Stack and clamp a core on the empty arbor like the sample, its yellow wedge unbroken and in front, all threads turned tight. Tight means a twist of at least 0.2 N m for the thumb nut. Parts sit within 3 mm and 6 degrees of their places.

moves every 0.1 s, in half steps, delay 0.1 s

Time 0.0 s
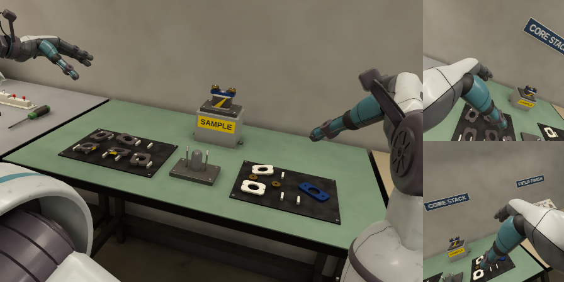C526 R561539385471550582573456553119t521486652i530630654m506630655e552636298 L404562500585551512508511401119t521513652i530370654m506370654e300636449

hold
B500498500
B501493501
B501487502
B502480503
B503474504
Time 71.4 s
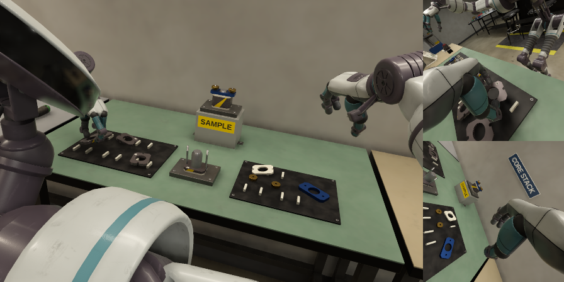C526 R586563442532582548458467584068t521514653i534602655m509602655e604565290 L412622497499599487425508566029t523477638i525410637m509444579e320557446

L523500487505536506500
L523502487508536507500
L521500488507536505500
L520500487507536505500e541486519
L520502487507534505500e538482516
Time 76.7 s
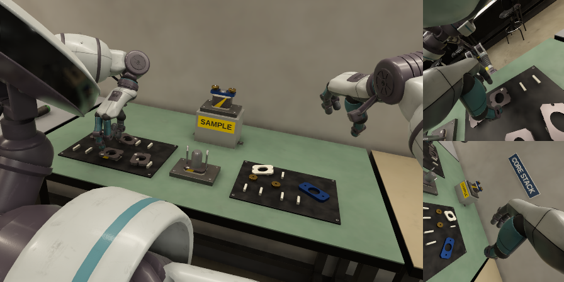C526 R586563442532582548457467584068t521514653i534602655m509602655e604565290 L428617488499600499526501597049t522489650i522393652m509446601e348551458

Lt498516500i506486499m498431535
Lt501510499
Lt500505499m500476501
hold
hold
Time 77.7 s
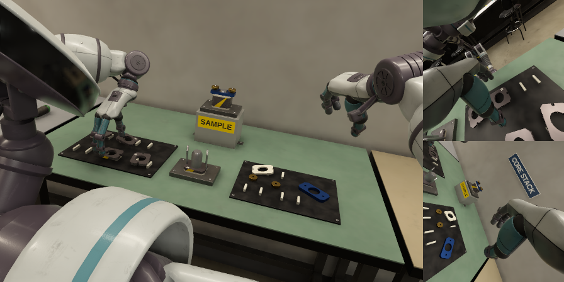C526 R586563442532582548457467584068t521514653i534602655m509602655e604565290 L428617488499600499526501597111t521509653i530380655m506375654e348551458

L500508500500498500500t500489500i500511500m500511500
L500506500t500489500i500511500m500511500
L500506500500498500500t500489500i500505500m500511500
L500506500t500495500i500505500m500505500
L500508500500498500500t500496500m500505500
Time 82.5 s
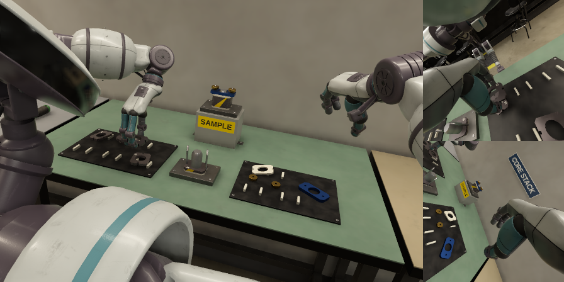C526 R586563442532582548458467584068t521514653i534602655m509602655e604564290 L452609484499600498524502597051t522478653i529406655m506406655e366546462

L596464483e587482503
L597472484e588488502
L599480483500502500500e590492498
L598490481e592500496
L598498481e589504493
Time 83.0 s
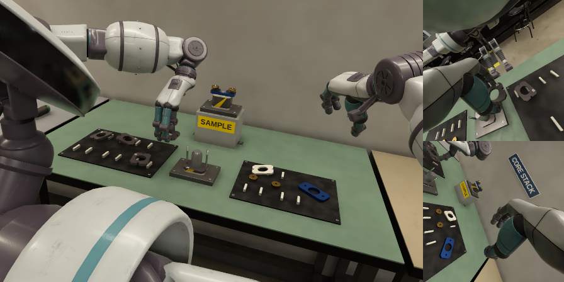C526 R586563442532582548458467584068t521514653i534602655m509602655e604564290 L477600480499600497525503597051t522478653i529406655m506406655e389543463

L584504484500502497500e579506494
L567508488e558508492
L544512491e540510496
L523514494e519508498
L509512498
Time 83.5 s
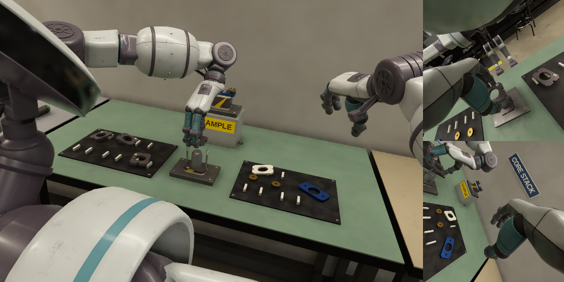C526 R586563442532582548458467584068t521514653i534602655m509602655e604565290 L497602476500600497526503596051t522478653i529406655m506406655e408545461

hold
L500500500
hold
hold
hold
L498506501502498499500
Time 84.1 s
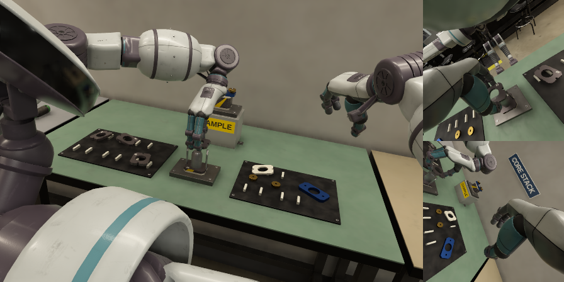C526 R586563442532582548458467584068t521514653i534602655m509602655e604564290 L499603476500600497526503596051t522478653i529406655m506406655e409545461

L500512503
L501516502502498499500
L501516502502498499500
L500514500
L500510500
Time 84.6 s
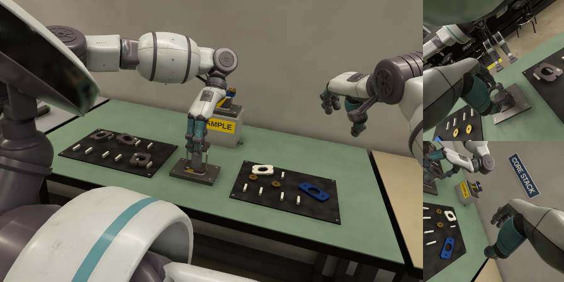C526 R586563442532582548458467584068t521514653i534602655m509602655e604564290 L499606477501600499525501597051t522478653i529406655m506406655e408547462

hold
L500502500
hold
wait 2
L502506499e502498499
L502516499e500504500
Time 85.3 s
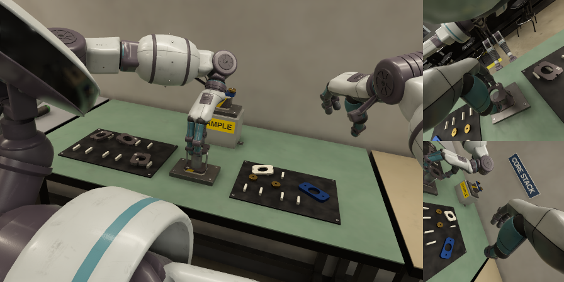C526 R586563442532582548457467584068t521514653i534602655m509602655e604564290 L499608477501600499525501597051t522478653i529406655m506406655e408548462

L500520500e501506502
L500520500e500510503
L500518500e501506502
L499522498t501488499i501508499
L500522500
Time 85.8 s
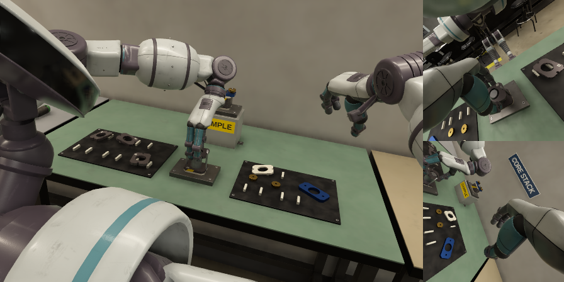C526 R586563442532582548457467584068t521514653i534602655m509602655e604565290 L498613477501600499525501597051t522478653i529406655m506406655e408550463

L500528500t500487498
L500532500
L500532500t500488498e502514503
L500524500i499507499e504508502
L500514500e500502500
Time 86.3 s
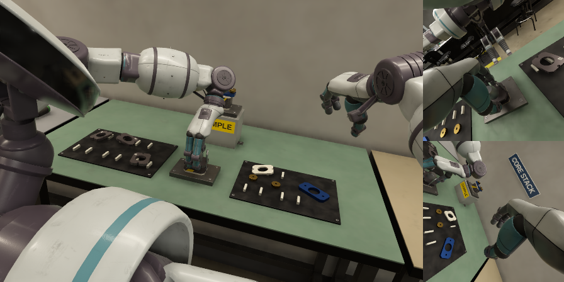C526 R586563442532582548457467584068t521514653i534602655m509602655e604565290 L499621477501600499525501597051t522478653i530406655m506406655e408554464

hold
hold
hold
L500500500t500494499i500504499m500502499
Lt500501500i500501500m500501500
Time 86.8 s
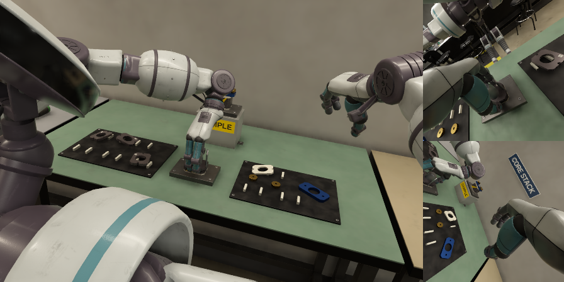C526 R586563442532582548458467584068t521514653i534602655m509602655e604565290 L499623477501600499525501597052t522478653i530406655m506406655e409554464

Li500499500m500499500
Li500499500m500499500
Lt500501500i500499500m500499500
Li500498500m500498500
Lt500505500i500495500m500495500
Lt500507500i500492500m500492500
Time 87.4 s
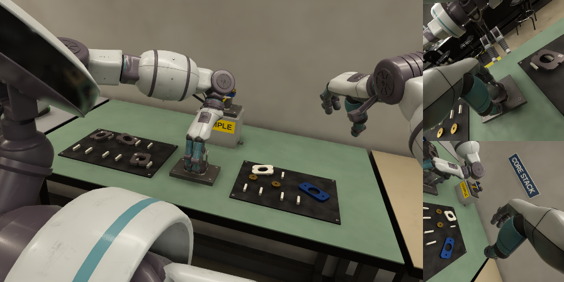C526 R586563442532582548457467584068t521514653i534602655m509602655e604565290 L499623477501600499525501597056t522480653i530404655m506404655e409554464

Lt500510500i500490500m500490500
Lt500508500i500492500
hold
hold
hold
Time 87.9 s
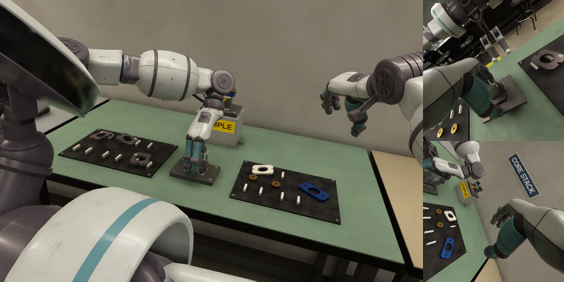C526 R586563442532582548457467584068t521514653i534602655m509602655e604565290 L499623477501600499525501597078t522491654i530393655m506393655e409554464

hold
L502498499
L502494499
L500484500
L498472501
L498456501
L500442500e499470493
